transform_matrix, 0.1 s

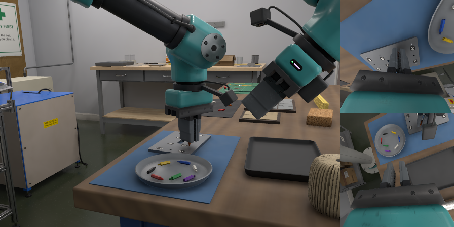R 695 -172 131, -13 68 -73, 99 14 -5, 14. L 768 8 32, 0 0 -100, -96 28 0, 5. Camera 249 -349 224, 77 60 -22, 62 -79 -2
right matrix: -0.066 0.990 -0.127 0.695 0.725 0.135 0.675 -0.172 0.685 -0.047 -0.727 0.131; gripper: 0.014
left matrix: -0.283 -0.959 -0.005 0.768 -0.959 0.283 0.001 0.008 0.001 0.005 -1.000 0.032; gripper: 0.005

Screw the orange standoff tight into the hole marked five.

left matrix: -0.676 -0.737 -0.005 0.769 -0.737 0.676 0.000 0.009 0.003 0.004 -1.000 0.032; gripper: 0.004
